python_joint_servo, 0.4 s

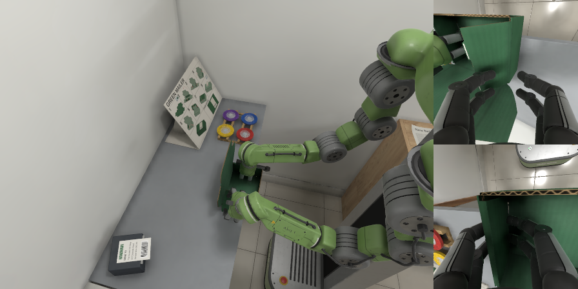R joints -20 -15 45 66 27 -125 -28, 442 -141 15, 3 -30 -95, 2 95 -30, 2, tips 19 -10 146, 18 8 143, -18 8 143, -18 -10 146. L joints -3 -25 42 94 59 -110 -44, 469 81 107, 32 -41 -85, 2 90 -43, 37, tips 18 27 147, 18 -25 146, -18 -28 147, -18 28 147. Torso joints 758. Base. Camera 401 540 1016, 17 -62 -77, -97 -25 -1
right.servo_j([-0.348, -0.261, 0.793, 1.153, 0.471, -2.186, -0.483])
right.gripper.move(0.002)
right.move_thumb(0.019, -0.010, 0.146)
right.move_index(0.018, 0.008, 0.143)
right.move_middle(-0.018, 0.008, 0.143)
right.move_ring(-0.018, -0.010, 0.146)
left.servo_j([-0.047, -0.431, 0.740, 1.641, 1.021, -1.915, -0.772])
left.gripper.move(0.037)
left.move_thumb(0.018, 0.027, 0.147)
left.move_index(0.018, -0.025, 0.146)
left.move_middle(-0.018, -0.028, 0.147)
left.move_ring(-0.018, 0.028, 0.147)
torso.move(0.758)
base.move(0.000, 0.000, 0.000)

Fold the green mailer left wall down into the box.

right.servo_j([-0.338, -0.252, 0.760, 1.142, 0.456, -2.135, -0.513])
right.gripper.move(0.000)
right.move_thumb(0.019, 0.021, 0.127)
right.move_index(0.018, -0.028, 0.119)
right.move_middle(-0.018, -0.027, 0.119)
right.move_ring(-0.018, 0.032, 0.117)
left.servo_j([-0.349, -0.506, 0.588, 1.801, 0.392, -1.474, -0.733])
left.gripper.move(0.041)
left.move_index(0.018, -0.029, 0.147)
left.move_ring(-0.018, 0.027, 0.146)
torso.move(0.756)
